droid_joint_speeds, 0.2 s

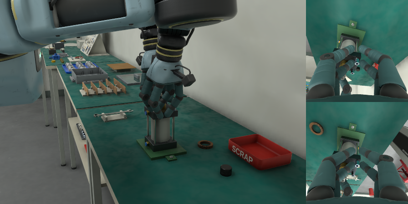R joints 103 43 -104 118 103 -70 -122, 387 -73 128, -6 22 -97, -97 -24 1, 6, tips 18 -11 131, 19 11 131, -19 13 131, -19 -12 131. L joints 126 19 -129 109 -59 46 82, 429 17 128, 6 -22 -97, 97 24 0, 6, tips 19 11 131, 19 -12 131, -19 -12 131, -19 13 131. Torso joints 658. Base. Camera 120 -714 359, 35 89 -29, 93 -36 -1

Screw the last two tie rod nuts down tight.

[0.15, 0.17, -0.12, 0.45, -0.38, 0.23, 1.90, 1.00, 0.000, 0.050, -0.017, 0.000, -0.076, -0.037, 0.000, -0.076, -0.035, 0.000, 0.079, -0.035, -0.50, 0.20, 0.39, -0.40, 0.04, 0.54, -1.87, 1.00, 0.000, -0.052, -0.025, 0.000, 0.075, -0.040, 0.000, 0.074, -0.040, 0.000, -0.072, -0.039, 0.000, 0.000, 0.000, 0.00]
